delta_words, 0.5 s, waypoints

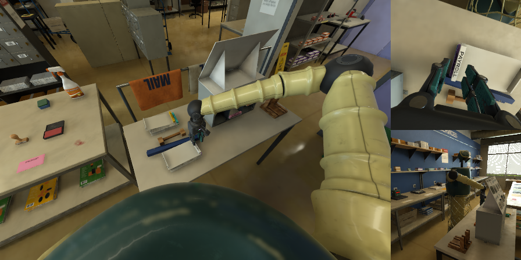R 7 638 443, 0 100 0, -89 0 -46, 38. Base. Head 8 51. Camera 766, 0 78 62, 100 0 0

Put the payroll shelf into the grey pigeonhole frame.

R left 3 down 14 near 2 ccw 1 B500500500 E501500
